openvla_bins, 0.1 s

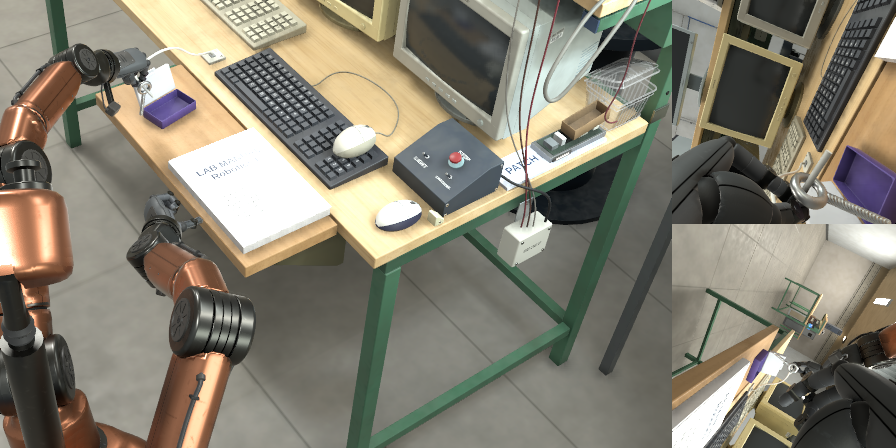R -273 -23 1820, 53 -18 83, -76 -53 38, 35, tips 13 6 105, 13 72 105, 5 37 62, -8 34 55. L -396 -288 2056, -3 29 96, -75 63 -22, 0, tips 12 -34 105, 14 -42 105, 5 -38 53, -8 -36 47. Camera 1399, 8 -70 -71

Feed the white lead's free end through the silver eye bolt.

128 128 128 128 128 128 112 128 128 128 128 128 128 128 128 128 128 128 128 123 126 131 132 126 123 0 128 128 128 128 128 128 128 128 128 128 128 128
